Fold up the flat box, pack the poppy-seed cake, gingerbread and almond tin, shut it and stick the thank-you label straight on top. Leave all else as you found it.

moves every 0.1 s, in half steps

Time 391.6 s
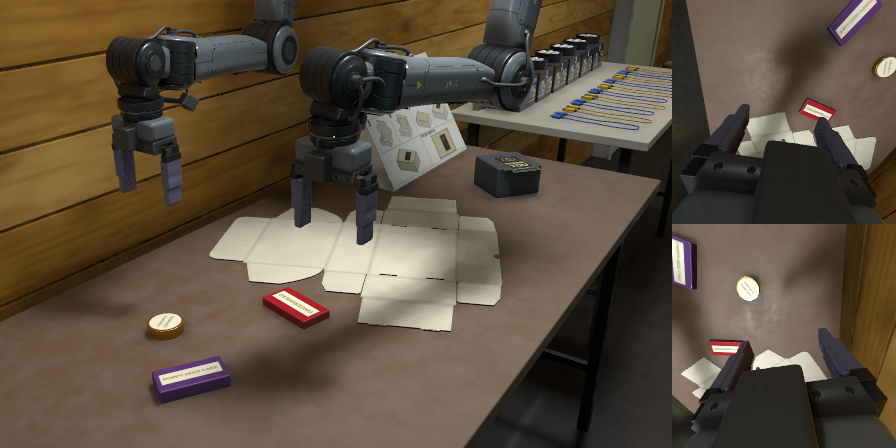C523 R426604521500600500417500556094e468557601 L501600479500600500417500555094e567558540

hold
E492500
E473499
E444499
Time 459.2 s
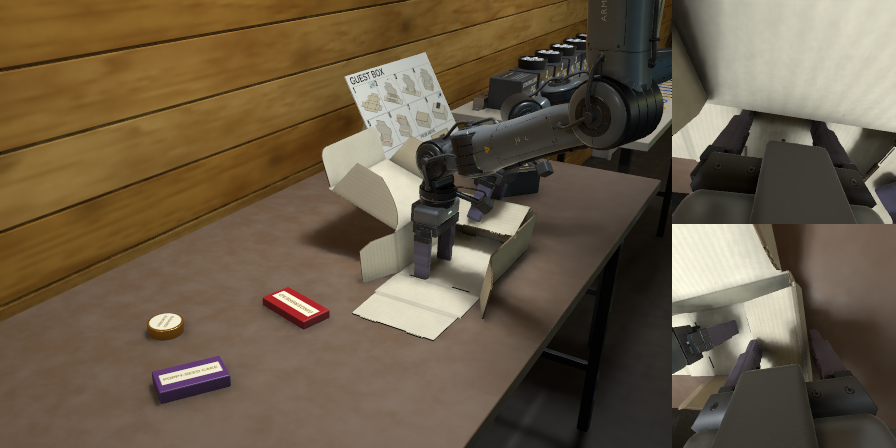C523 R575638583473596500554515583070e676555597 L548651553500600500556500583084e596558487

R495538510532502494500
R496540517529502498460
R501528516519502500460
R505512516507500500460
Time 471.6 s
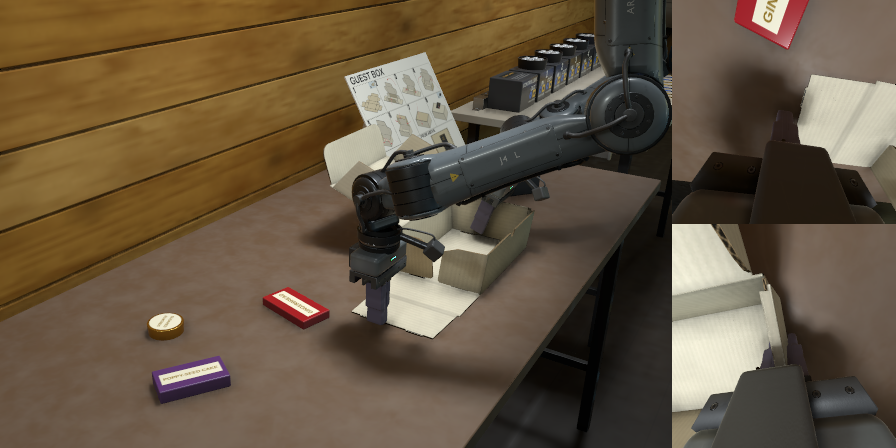C523 R576647591474595517555500584013e667556605 L518648498500600500555500583000e593555471

hold
L503508501
L504518502500498500500
L507522503
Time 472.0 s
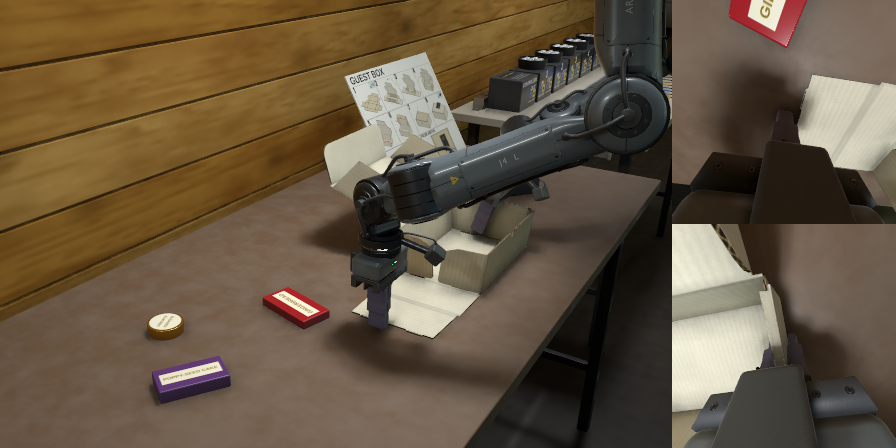C523 R576647591474595517555500584013e667556605 L519650498500600500554500584000e592555470

L506520506
L508512509
L508504514
L512504519
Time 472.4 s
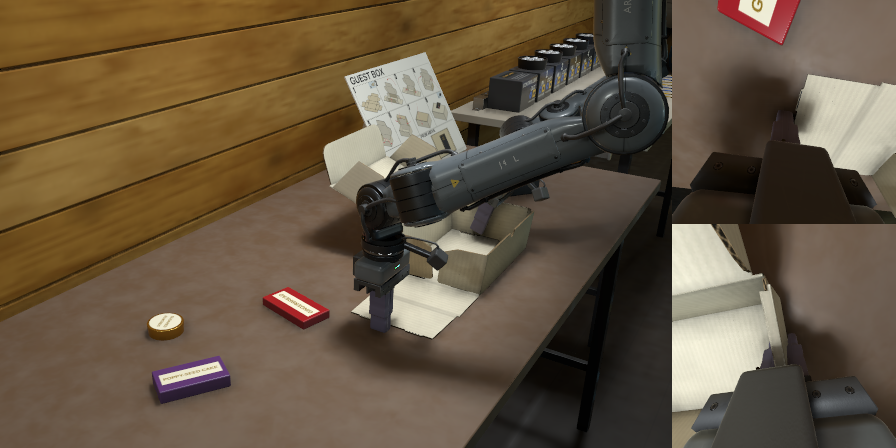C523 R576647590474595517555500584013e667556605 L520652499500600500554500584000e592555470

L514504519
L511502514
hold
L504498507
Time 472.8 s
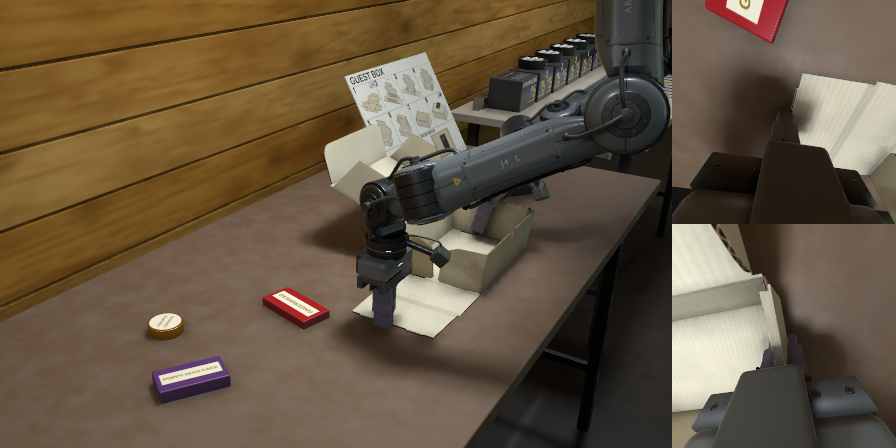C523 R577647591474595517555500584013e667556606 L521652501500600499554501584000e593555470

L504490507
L504482507504500502500
L506478506505500504500
L507474507509500506500
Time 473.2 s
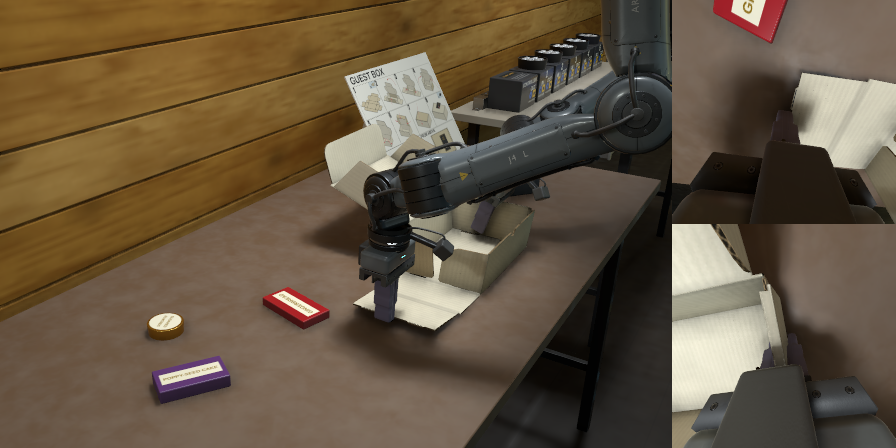C523 R577647591474595517555500584013e667556606 L522648502497600502554500584000e596555469

L505474508513500509500
L505474508514500510500
L506474510515500509500
L512470519520500506500e534496509
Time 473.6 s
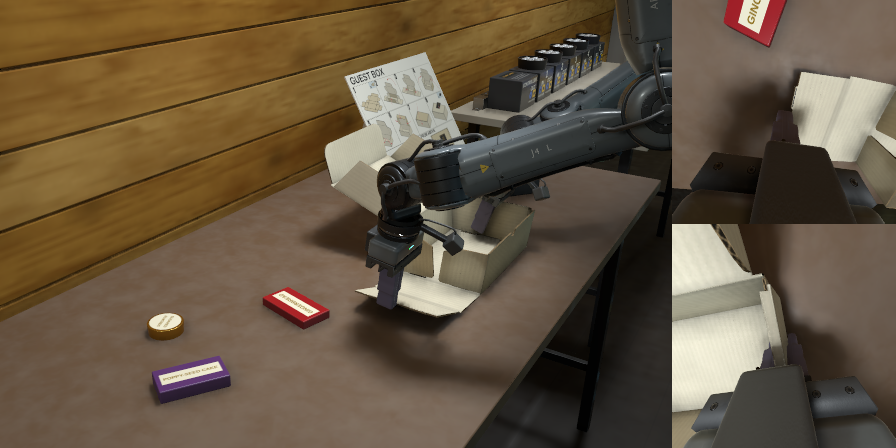C523 R577647592474595517555500584013e667556606 L522642503490599512554496584000e603553469

L518466529524498501500e532500525
L523470537528498492500
L525476541531500485500
L526486542531500481500
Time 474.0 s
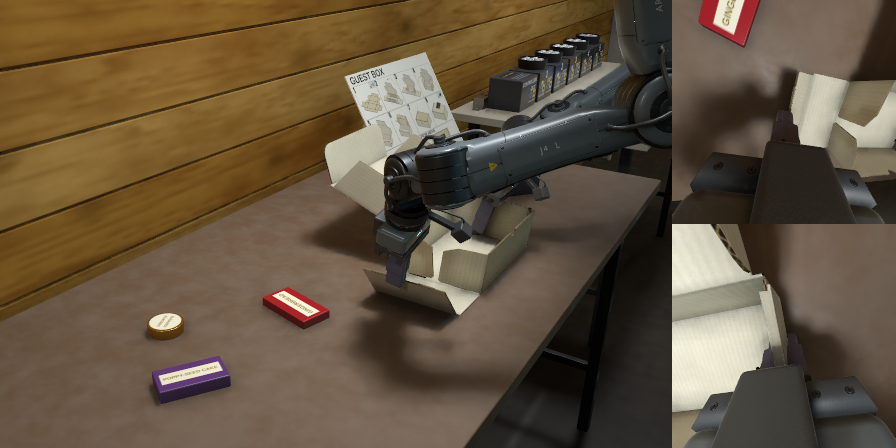C523 R577647591474595517555500584013e667556606 L527635510496595532553475581000e606554477

L527494540527500483540
L525496536519500488500
L525496536507500493540
L523490537503500498540
